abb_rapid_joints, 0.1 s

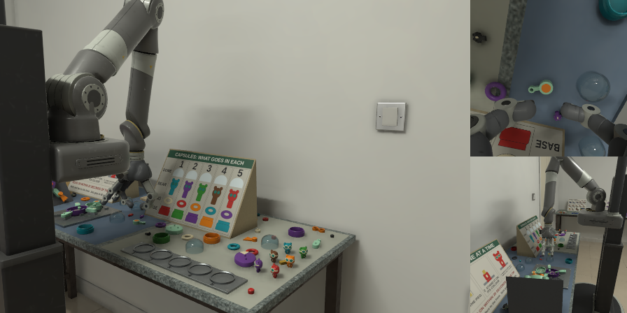R joints -15 41 20 134 -66 16 -21, 357 208 57, 0 1 -100, -31 95 1, 32, tips 0 -29 158, 30 124 157, 0 26 160, -30 125 157. Torso joints 854. Base. Camera -376 -929 441, 73 67 -15, 67 -74 1
MoveAbsJ [-15.2,40.8,20.1,134.0,-65.7,16.3,-20.7], vmax, fine, tool0;
g_MoveTo 31.7;
Set_thumb [0.0,-28.6,158.3];
Set_index [30.3,124.3,157.2];
Set_middle [0.0,26.4,160.2];
Set_ring [-30.3,124.7,156.8];
Set_torso [854.3];
Set_base [0.0,0.0,0.0];

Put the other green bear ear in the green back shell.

MoveAbsJ [-10.4,41.5,24.4,134.2,-70.1,18.6,-33.0], vmax, fine, tool0;
g_MoveTo 31.4;
Set_thumb [0.0,-28.4,158.3];
Set_middle [0.0,25.6,160.1];
Set_ring [-30.3,124.8,156.7];
